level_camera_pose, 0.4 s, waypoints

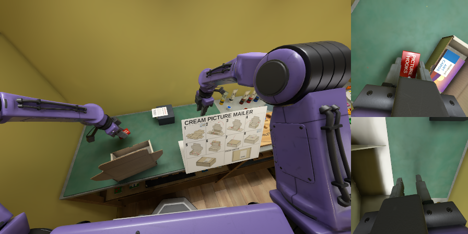R 147 496 458, 0 100 0, -39 -1 92, 30. L -289 548 345, 22 95 20, 67 1 -74, 39. Base. Head -5 50. Camera 1517, 0 77 64, 100 0 0
R537624364500600500461499592030 L428637336522595520567501426039 B500500500 E500500

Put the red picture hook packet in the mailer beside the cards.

L428637314527596512540500408035
